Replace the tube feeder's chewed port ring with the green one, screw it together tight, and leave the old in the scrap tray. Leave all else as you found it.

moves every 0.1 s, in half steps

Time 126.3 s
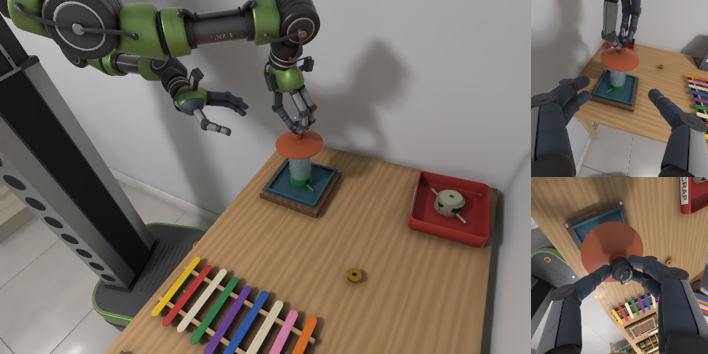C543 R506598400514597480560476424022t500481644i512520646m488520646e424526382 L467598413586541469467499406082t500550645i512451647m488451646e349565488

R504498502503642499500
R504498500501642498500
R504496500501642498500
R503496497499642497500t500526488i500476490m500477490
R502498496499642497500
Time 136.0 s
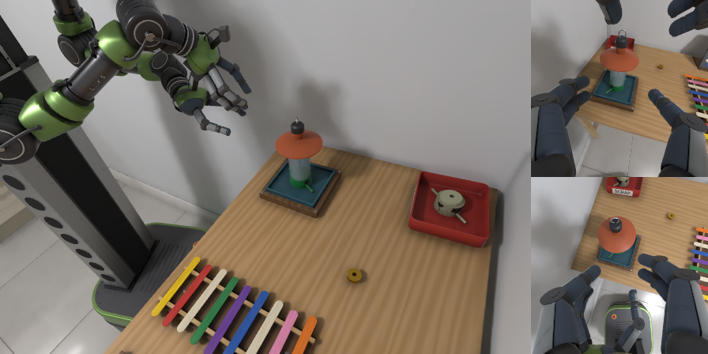C543 R475578404559580488482499402052t500465645i512534647m488534647e363567373 L467598413586541469467499406082t500550645i512451647m488451646e349565487

R480496502
hold
hold
hold
hold
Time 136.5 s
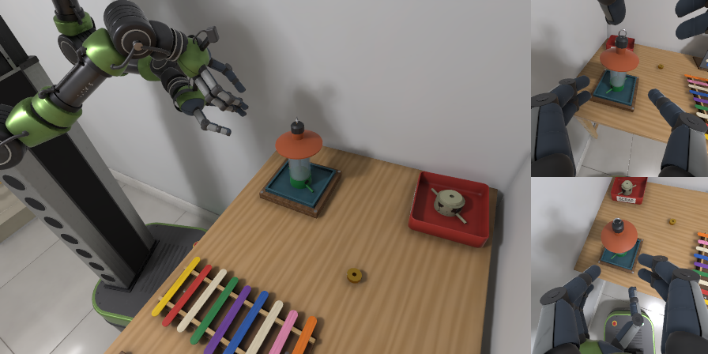C543 R473577404563577490484500401052t500465645i512534647m488534647e358568372 L467598413586541469467499406082t500550645i512451647m488451646e350565487

hold
hold
R497500501
hold
hold
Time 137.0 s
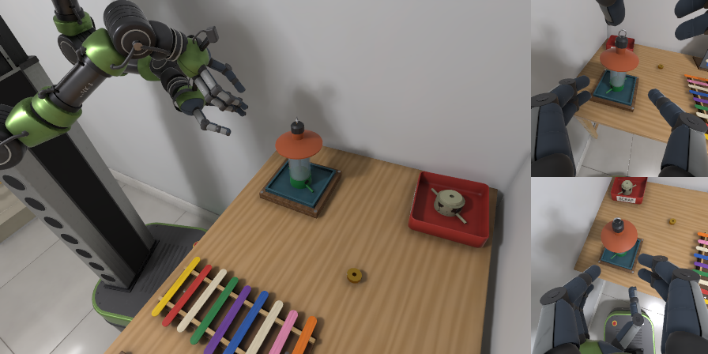C543 R473577404563577490484500401052t500465645i512534647m488534647e358568372 L467598413586541469467499406082t500550645i512451647m488451646e349565487

hold
hold
hold
hold
hold
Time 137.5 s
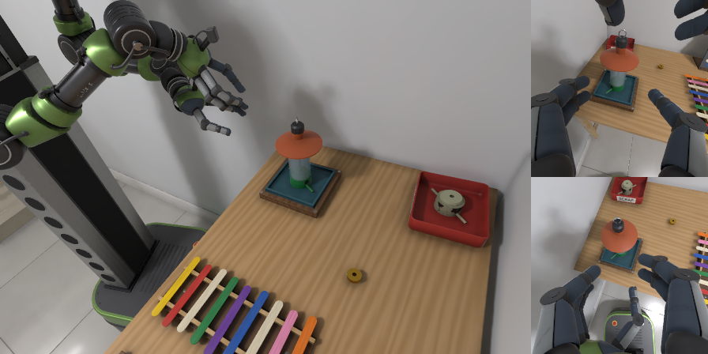C543 R473577405563577490484500401052t500465645i512534647m488534647e358568372 L467598413586541469467499406082t500550645i512451647m488451646e349565487

done
